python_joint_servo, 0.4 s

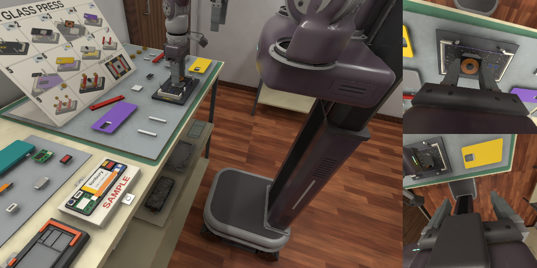R joints -7 -3 29 125 0 29 7, 314 -157 1057, 0 0 -100, 0 -100 0, 94. L joints -29 42 27 89 0 23 28, 411 -5 900, -1 1 -100, 1 100 1, 44. Torso joints 793. Base. Camera 141 636 1253, 18 -71 -68, -95 -30 6
right.servo_j([-0.128, -0.049, 0.512, 2.177, 0.000, 0.502, 0.128])
right.gripper.move(0.094)
left.servo_j([-0.503, 0.731, 0.467, 1.550, 0.001, 0.404, 0.496])
left.gripper.move(0.044)
torso.move(0.793)
base.move(0.000, 0.000, 0.000)

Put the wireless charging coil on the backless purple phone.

left.servo_j([-0.506, 0.770, 0.481, 1.528, -0.009, 0.367, 0.501])
left.gripper.move(0.034)
